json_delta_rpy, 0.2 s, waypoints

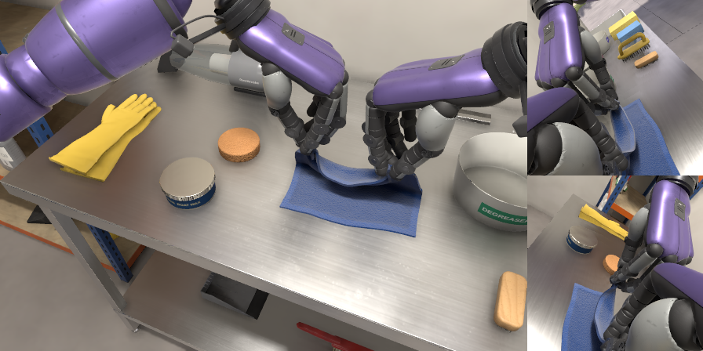R 876 -114 118, -1 2 -100, 30 95 1, 0, tips 24 74 216, 31 98 221, 6 93 219, -22 88 213, -48 91 191. L 884 56 116, -1 -1 -100, -21 98 -1, 0, tips 15 -82 214, 31 -90 219, 6 -97 224, -22 -88 213, -48 -92 191. Camera 350 -120 620, 62 30 -73, 40 -92 -4

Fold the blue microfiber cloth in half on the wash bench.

{"right": {"position": {"x": -0.5, "y": -0.4, "z": -3.3}, "rotation": {"roll": 0.1, "pitch": -0.5, "yaw": -0.1}, "thumb": {"thumb_x": 9.1, "thumb_y": 48.1, "thumb_z": -24.1}, "index": {"index_x": 3.6, "index_y": -32.7, "index_z": -13.6}, "middle": {"middle_x": 2.1, "middle_y": -14.1, "middle_z": -6.9}, "ring": {"ring_x": 0.0, "ring_y": 0.6, "ring_z": 0.0}}, "left": {"position": {"x": 0.5, "y": 0.3, "z": -3.4}, "rotation": {"roll": -0.1, "pitch": -0.6, "yaw": 0.1}, "thumb": {"thumb_x": 16.7, "thumb_y": -42.0, "thumb_z": -21.0}, "index": {"index_x": 3.0, "index_y": 28.3, "index_z": -13.0}, "middle": {"middle_x": 2.0, "middle_y": 23.5, "middle_z": -12.1}, "ring": {"ring_x": 0.0, "ring_y": -0.6, "ring_z": 0.0}, "little": {"little_x": 0.0, "little_y": -0.6, "little_z": 0.0}}}
